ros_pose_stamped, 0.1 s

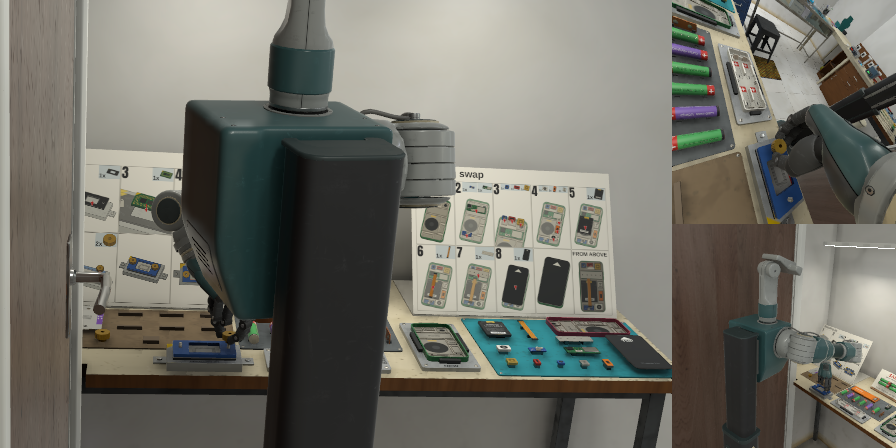R 490 -79 52, -4 -2 -100, -84 -53 5, 17, tips 16 29 124, 24 62 125, 6 60 125, -10 43 56, -22 42 51. Base. Camera -1098 444 768, 88 -39 -29, -38 -92 9
pose: {position: {x: 0.4897, y: -0.0786, z: 0.0516}, orientation: {x: 0.875, y: -0.483, z: -0.012, w: 0.020}}
gripper: {position: 0.0171}
thumb: {thumb_x: 0.0155, thumb_y: 0.0287, thumb_z: 0.1242}
index: {index_x: 0.0243, index_y: 0.0620, index_z: 0.1250}
middle: {middle_x: 0.0063, middle_y: 0.0595, middle_z: 0.1251}
ring: {ring_x: -0.0101, ring_y: 0.0428, ring_z: 0.0561}
little: {little_x: -0.0216, little_y: 0.0417, little_z: 0.0513}
base: {forward: 0.0000, left: 0.0000, turn_left: 0.000}

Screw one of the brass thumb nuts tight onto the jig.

pose: {position: {x: 0.4893, y: -0.0779, z: 0.0478}, orientation: {x: 0.876, y: -0.483, z: -0.012, w: 0.020}}
gripper: {position: 0.0025}
thumb: {thumb_x: 0.0170, thumb_y: 0.0418, thumb_z: 0.1209}
index: {index_x: 0.0229, index_y: 0.0557, index_z: 0.1231}
middle: {middle_x: 0.0060, middle_y: 0.0538, middle_z: 0.1228}
ring: {ring_x: -0.0102, ring_y: 0.0431, ring_z: 0.0558}
little: {little_x: -0.0212, little_y: 0.0417, little_z: 0.0512}
base: {forward: -0.0001, left: 0.0000, turn_left: 0.000}
